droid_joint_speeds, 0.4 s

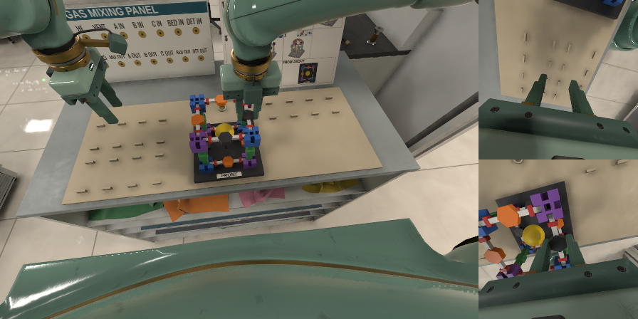R joints 112 22 -109 105 127 -88 104, 427 -62 1046, 1 0 -100, 1 -100 0, 28. L joints 104 52 -96 108 129 -107 1, 453 247 1068, 0 -1 -100, -100 -2 0, 41. Torso joints 372. Base. Camera 119 -7 1390, 47 -5 -88, -11 -99 0

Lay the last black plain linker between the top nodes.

[0.00, 0.00, 0.00, -0.01, 0.00, 0.00, -0.01, 0.62, 0.00, 0.00, 0.00, 0.00, 0.00, 0.00, 0.00, 0.62, 0.000, 0.000, 0.000, 0.000]
